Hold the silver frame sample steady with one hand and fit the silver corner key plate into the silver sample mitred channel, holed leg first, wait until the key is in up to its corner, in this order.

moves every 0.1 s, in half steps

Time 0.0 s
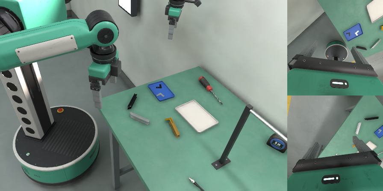C542 R475624386500600499526501597110e387583360 L540634510500600500474500404110e491591589

R498498503500500500460 L498498503
R505506516500510500460
R518518536501524498460
R532534557501538498460
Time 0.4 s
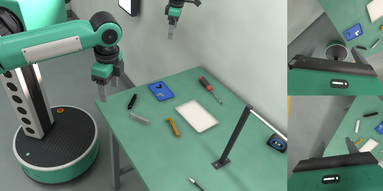C542 R478627390500600500538500592055e390583361 L539634510500600500474500404110e491591589

R542546574501550498460
R546550582504556498472e562492527
R546552582505558496500
R546552582505558496500
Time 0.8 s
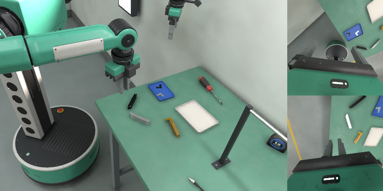C542 R489639408502600502573497568017e402582366 L540634510500600500474500404110e491591589

R546552582504558498500
R547552580504558498500
R547554580504558498500e569502544
R544554581506558499500e570506547
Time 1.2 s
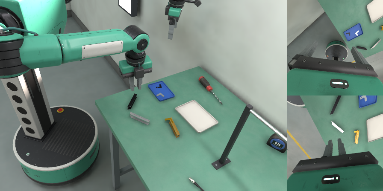C542 R500651425504600503595495530017e417582374 L540634510500600500474500404110e491591589

R544554581507556498500e570512550
R546556579507556498500
R547556578506558499500
R547556578507558500500
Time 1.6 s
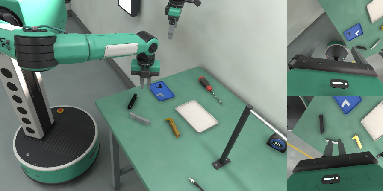C542 R511664442506600505599495487017e432585386 L540634510500600500474500404110e491591589

R545558576508558499500
R544560575507558498500
R542562574506558499500e557530570
R541562568507554500500e553534570 L497498500
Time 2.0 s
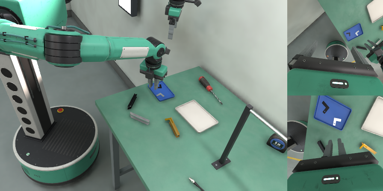C542 R521678459509599507584496446017e445591399 L540634510500600500474500404110e491591589

R539560562507552500500
R528554546507544500500
R517546530506532499500
R509528514503520500500
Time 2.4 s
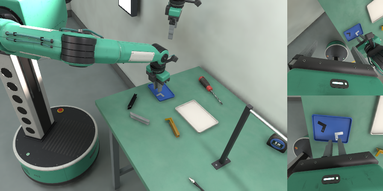C542 R526689468510599509565500424017e452599410 L540634510499600500474500404110e491591589

R502510504
hold
hold
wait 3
R496496499
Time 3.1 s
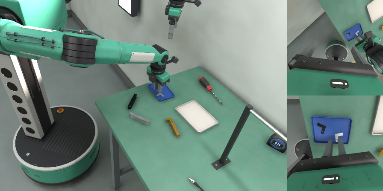C542 R527690468510599509563500423017e453600411 L540634510500600500474500404110e491591589

R494496498
hold
hold
R500500500
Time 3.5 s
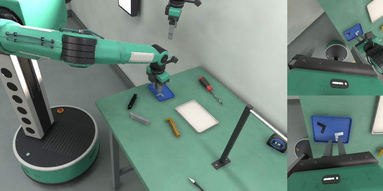C542 R526690468511599509563500423017e453599411 L540634510500600500474500404110e491591589

R505514496
R509528494
R507528498
R501518498
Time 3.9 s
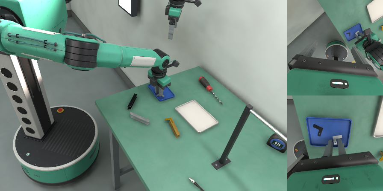C542 R528695467510599509563500423017e454603412 L540634510499600500474500404110e491591589

R497512500
R497508500
R497504500
R497504500501500498500
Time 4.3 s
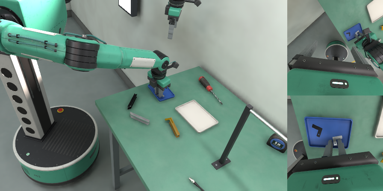C542 R528696467511599508563500423017e454604412 L539634510500600500474500404110e491591589

R497504500501500498483
R498504499500500500500
hold
hold
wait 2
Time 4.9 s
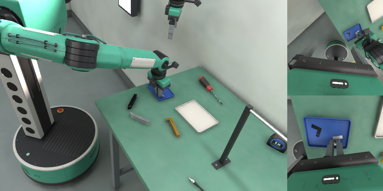C542 R528696467511599508563499423009e454604412 L540634510500600500474500404110e491591589

R496492499 L494508485490494500460
R496482499503500500500 L489520472480488503460
R497466498511502496500 L483530462472482504460
R494458495523502492500 L479534454466478505460
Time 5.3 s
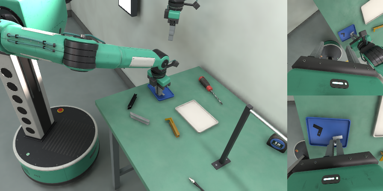C542 R528693467512599512563501422009e452603409 L538638505498599487482487403064e492596592

R489456494533504490500 L480534450462476507460
R489460492541504488500 L480534447463476510476
R490460490545504486500e452534421 L481534448464478511500e497550520
R488462486545504486500e448540426 L481534448463480512500e499550514
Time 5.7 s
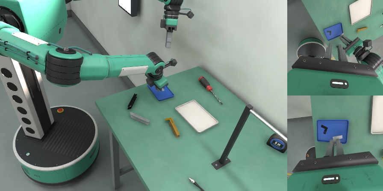C542 R526684465522590539562518423009e443606393 L534646493496592460501460408019e492606597

R485462484545504486500 L480532450462480514500
R484464481546504489500 L480530450462480514500
R484466481546502489500 L481528448464480515500
R483466480546502489500 L481528448464482518500
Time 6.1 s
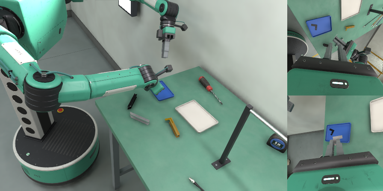C542 R523677462530569565562538431009e429618378 L530653482495577436520438424019e491619601

R482466477546502489500 L480528450463484520500
R480468477547500490500 L480526450463484520500
R478470476547500490500 L481524448464484521500e490568490
R479470474547500490500 L480520447463486522500e489568484
